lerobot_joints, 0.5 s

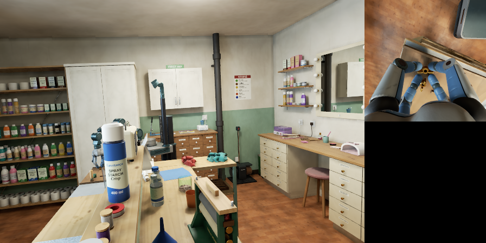R joints -10 -20 50 64 -1 66 -106, 658 279 33, 0 1 -100, -72 69 0, 28, tips 0 -23 158, 23 0 157, 0 24 157, -24 0 157. Torso joints 587. Base. Camera 926 2220 564, -51 -86 -10, -86 51 -6
{"j1.pos": -10.0, "j2.pos": -19.6, "j3.pos": 50.2, "j4.pos": 64.0, "j5.pos": -0.7, "j6.pos": 65.7, "j7.pos": -105.9, "grip.pos": 17, "thumb_x.pos": 0.0, "thumb_y.pos": -23.5, "thumb_z.pos": 157.6, "index_x.pos": 23.3, "index_y.pos": 0.0, "index_z.pos": 157.4, "middle_x.pos": 0.0, "middle_y.pos": 23.5, "middle_z.pos": 157.5, "ring_x.pos": -23.9, "ring_y.pos": 0.0, "ring_z.pos": 157.3, "t1.pos": 586.7, "forward.pos": 0.0, "left.pos": 0.0, "turn_left.pos": 0.0}

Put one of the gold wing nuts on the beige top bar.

{"j1.pos": -10.0, "j2.pos": -19.7, "j3.pos": 50.2, "j4.pos": 64.2, "j5.pos": -0.7, "j6.pos": 65.4, "j7.pos": -105.9, "grip.pos": 10, "thumb_x.pos": 0.0, "thumb_y.pos": -16.6, "thumb_z.pos": 157.7, "index_x.pos": 18.3, "index_y.pos": 0.0, "index_z.pos": 157.4, "middle_x.pos": 0.0, "middle_y.pos": 18.6, "middle_z.pos": 157.5, "ring_x.pos": -18.9, "ring_y.pos": 0.0, "ring_z.pos": 157.3, "t1.pos": 586.7, "forward.pos": 0.0, "left.pos": 0.0, "turn_left.pos": 0.0}
